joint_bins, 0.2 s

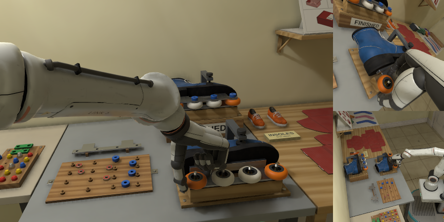R joints 20 -18 129 -30 40 22, 485 -177 83, 1 -1 -100, 78 -62 1, 41, tips 22 24 177, 21 109 178, 9 63 99, -14 58 87, -31 57 80. Torso joints 318. Base. Camera -110 -239 516, 90 20 -38, 19 -98 -5

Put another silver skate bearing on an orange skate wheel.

128 126 124 129 135 123 76 128 128 128 128 128 128 128 127 130 128 129 131 128 128 128 128 128 128 128
